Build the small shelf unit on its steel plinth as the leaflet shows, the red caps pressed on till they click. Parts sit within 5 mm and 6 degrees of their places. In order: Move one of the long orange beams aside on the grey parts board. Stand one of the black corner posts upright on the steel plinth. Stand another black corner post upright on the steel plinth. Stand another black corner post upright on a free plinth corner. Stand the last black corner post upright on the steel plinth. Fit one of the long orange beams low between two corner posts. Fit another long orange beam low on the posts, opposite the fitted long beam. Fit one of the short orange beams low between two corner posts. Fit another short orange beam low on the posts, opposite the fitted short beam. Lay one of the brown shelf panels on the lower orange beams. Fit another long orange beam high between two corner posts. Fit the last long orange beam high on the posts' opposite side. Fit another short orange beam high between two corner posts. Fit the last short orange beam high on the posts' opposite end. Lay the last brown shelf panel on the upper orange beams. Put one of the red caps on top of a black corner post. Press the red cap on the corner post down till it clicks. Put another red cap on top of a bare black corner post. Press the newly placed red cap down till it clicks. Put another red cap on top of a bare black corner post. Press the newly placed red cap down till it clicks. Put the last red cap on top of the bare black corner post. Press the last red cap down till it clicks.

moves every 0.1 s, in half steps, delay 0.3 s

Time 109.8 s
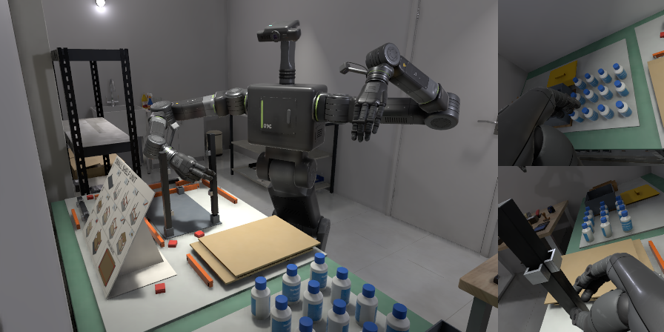C518 R467596534580553529534500406013t513537623i524566626m505565625r490540558l479538554e409554617 L581546477500600500552500586096t515512623i521394624m504394625r487393622l472396602e658538519

R501502502
R500504500
R500508500
R498510501
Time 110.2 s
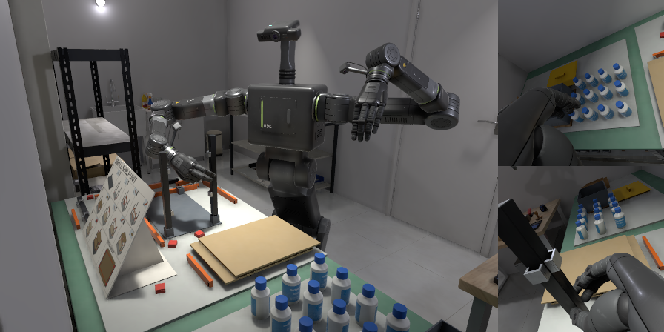C518 R467597535580553526530502405013t513537623i524566626m505565625r490540558l479538554e409553619 L581546477500600500552500586096t515512623i521394624m504394625r487393622l472396602e658538519

R498510501
hold
hold
hold
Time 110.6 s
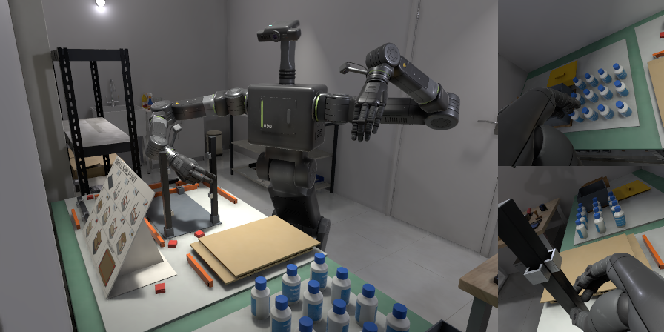C518 R467598535580553526530502405013t513537623i524566626m505565625r490540558l479538554e409554619 L581546477500600500552500586096t515512623i521394624m504394625r487393622l472396602e658538519

R500512500e500498496
R500524500
R500530500
R500526500
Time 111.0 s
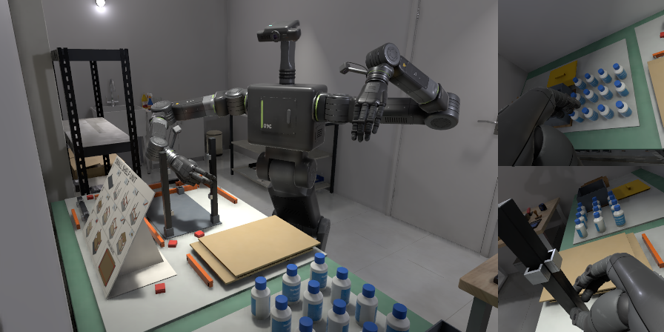C518 R467599535580553526530502405013t513537623i524566626m505565625r490540558l479538554e410555619 L581546477500600500552500586096t515512623i521394624m504394625r487393622l472396602e658538519

R498516501
hold
hold
hold
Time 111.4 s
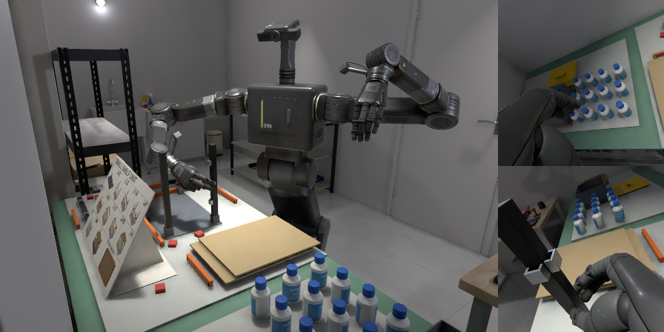C518 R467605535580553526530502405013t513537623i524566626m505565625r490540558l479538554e410556617 L581546477500600500552500586096t515512623i521394624m504394625r487393622l472396602e658538519

R500502500t503511497i499492498m500497499
R500500500t501504499i499497499m500499500
Rt500499500i500501500m500501500
Ri500501500m500502500
Rt500498500i500501500m500502500
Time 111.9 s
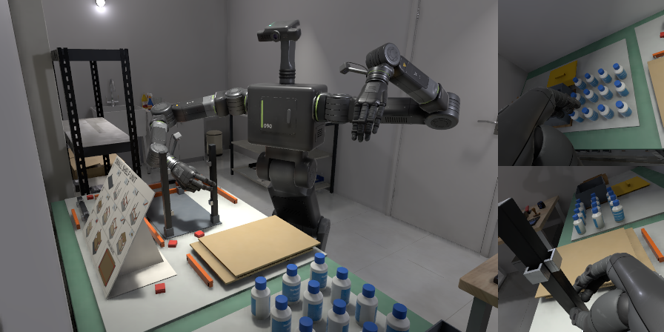C518 R467605535580553526530502405013t514537624i525566626m505565625r490540558l479538554e410556617 L581546477500600500552500586096t515512623i521394624m504394625r487393622l472396602e658538519

Rt500498500i500502500m500503500
Rt500492500i499505499m500506500r500500501l500500501
Rt501487500i499507499m500509500r500500503l500500502
Ri499504499m501506500r500499504l500501504
Rt501492500m501501500r500501505
R497496499r500501504l501501503
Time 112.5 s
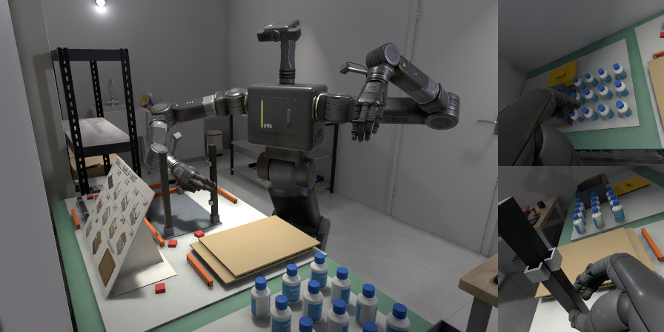C518 R467605535580553526530502405019t513534624i525569626m505568625r490540558l479538554e410556617 L581546477500600500552500586096t515512623i521394624m504394625r487393622l472396602e658538519

R485490495r500501503
R472482491r500500502
R466476490l500500501
R463476492500502500500r500500501
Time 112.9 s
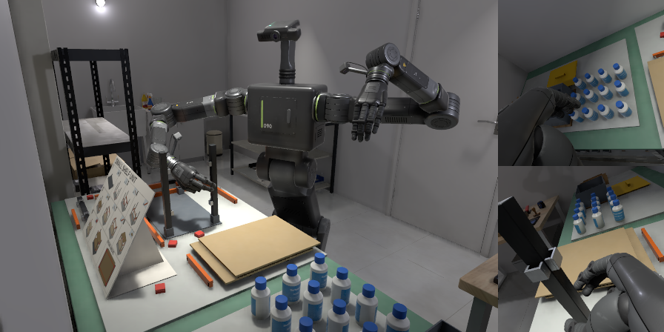C518 R467605535580553526530502405037t515521624i523574625m506574625r490540564l478539558e410556617 L581546477500600500552500586096t515512623i521394624m504394625r487393622l472396602e658538519

R459476506498510504500
R451480523496520509500
R431488537495530515500
R412496544495536519500
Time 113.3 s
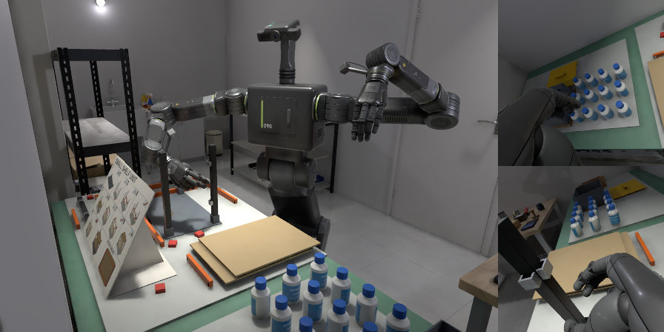C518 R461601533580553526529502404038t515521624i523574625m506573625r490540565l479539560e410555617 L581546477500600500552500586096t515512623i521394624m504394625r487393622l472396602e658538519

R400506544498538520500
R396512541500536519500
R395516535501532518500
R395520531501532518500
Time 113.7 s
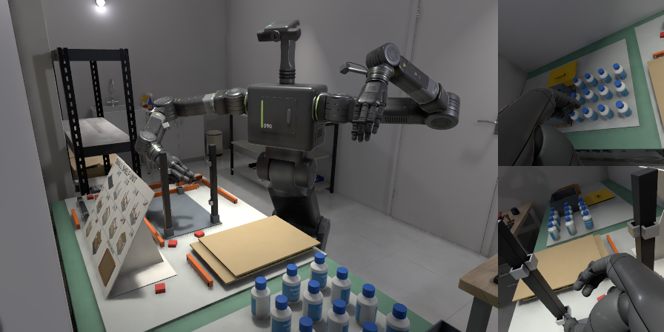C518 R448599538578561509511501401038t515521624i523574625m506573625r490540566l478539560e411550632 L581546477500600500552500586096t515512623i521394624m504394625r487393622l472396602e658538519

R398522529501530518500
R398522529504530519500
R397522527504530519500
R395524523504530519500
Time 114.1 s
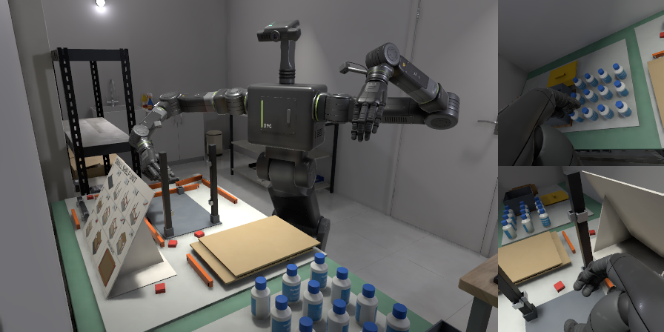C518 R426603545570571491486501401038t515521624i523574625m506573625r490540566l478539560e414546645 L581546478500600500552500586096t515512623i521394624m504394625r487393622l472396602e658538519

R395524523504528519500
R396524521504528519500
R396524518504528519500
R398524517504528519500
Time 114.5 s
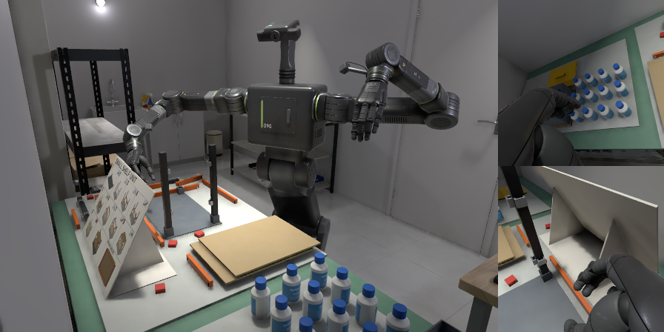C518 R405608551557580479465500406038t515521624i523574625m506573625r490540566l478539560e416545649 L581546478500600500552500586096t515512623i521394624m504394625r487393622l472396602e658538519

R398524517505528516500
R395524516505528516500e490504480
R394524515505528516500e490504471
R395522512504528519500
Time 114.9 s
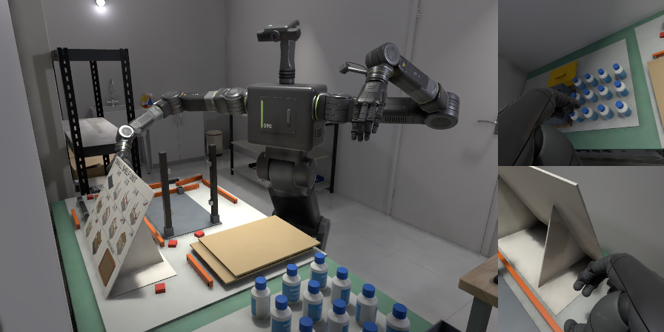C518 R383613555542586472448497415038t515521624i523574625m506573625r490540566l478539560e415545648 L581546478500600500552500586096t515512623i521394624m504394625r487393622l472396602e658538519

R395526512503530517500
R397526511503532517500
R403532509501536513500
R414538508500536512500
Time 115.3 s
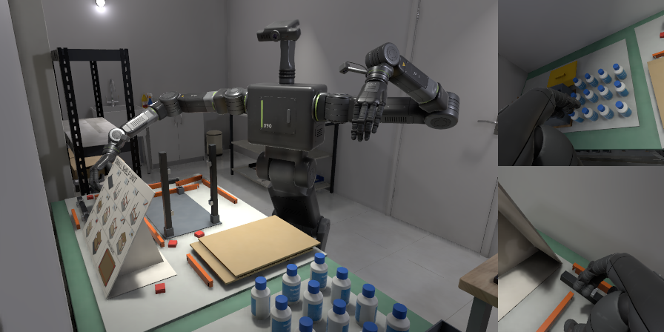C518 R361618558526591468433493426038t515521624i523574625m506573625r490540566l478539560e413547643 L581546478500600500552500586096t515512623i521394624m504394625r487393622l472396602e658537519

R445528502500524507500
hold
R497500499
R502498499
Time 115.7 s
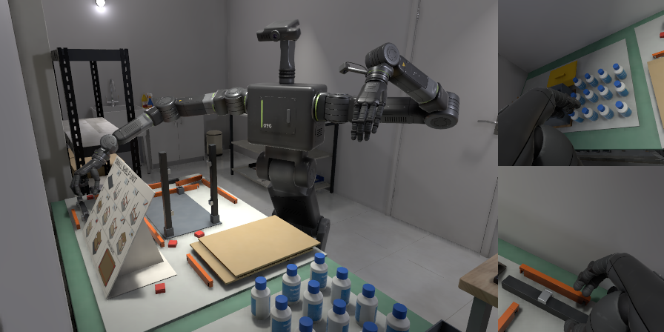C518 R340625560510593464418487444038t515521624i523574625m506573625r490540566l478539560e411552634 L581546478500600500552500586096t515512623i521394624m504394625r487393622l472396602e658537519

hold
R502508496
R502524496t501505500i500498500m500498500r500500499l500501499
R503536498t500501500i500499500r500500501l501500500
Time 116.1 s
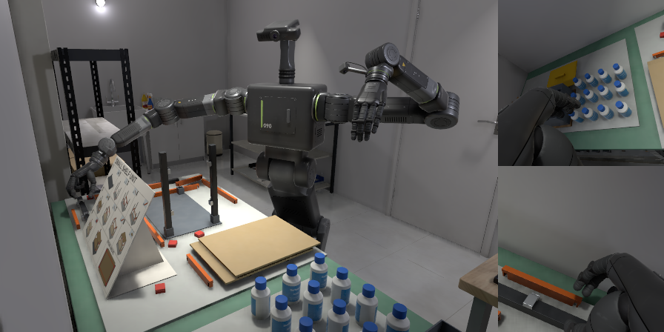C518 R337626560507593464416486447038t515521624i523574625m506573625r490540566l478539560e411554632 L581546477500600500552500586096t515512623i521394624m504394625r487393622l472396602e658537519

R502540499t501503500i500499500r500500501
R502534499t501510498i500495499m500495499r500500498l500500498
R501524497t500500501i501500500m500499500r500500499l500501500
R499514498t500506499i500497500m500496499r500500499l500500499
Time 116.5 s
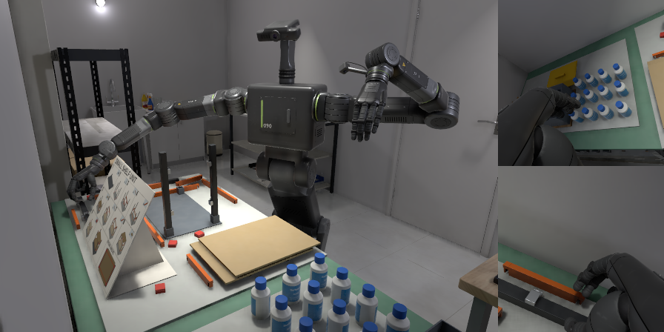C518 R338631560507593464416486447034t515523624i523572625m506572625r490540565l478539559e411556630 L581546477500600500552500586096t515512623i521394624m504394625r487393622l472396602e658537519

R502514499t499494501i500501501m500502501r500500502l500500501
R502514499r500500501e502518496
R500516500t500495501e508520498
R500516500e507520496
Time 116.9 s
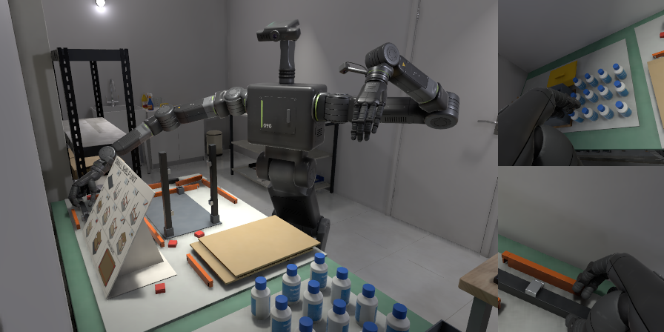C518 R337636560507593464416486447028t515527624i524571625m506569624r490540565l479539559e412561628 L581546477500600500552500586096t515512623i521394624m504394625r487393622l472396602e658537519

R500514500e506516494
R503514501e504514495
R503512498
hold
